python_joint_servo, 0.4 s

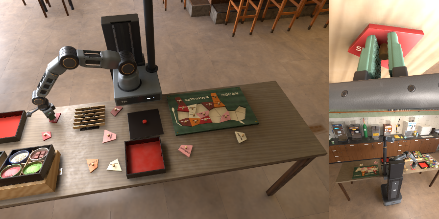R joints 82 63 76 0 41 -25, 134 -539 12, 0 0 -100, -84 -54 0, 13. Torso joints 565. Base. Camera 1135 42 1148, -63 11 -77, 18 98 0
arm.servo_j([1.433, 1.101, 1.318, -0.001, 0.724, -0.433])
arm.gripper.move(0.013)
torso.move(0.565)
base.move(0.000, 0.000, 0.000)

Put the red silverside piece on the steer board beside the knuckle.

arm.servo_j([1.433, 1.055, 1.344, -0.001, 0.746, -0.433])
arm.gripper.move(0.000)
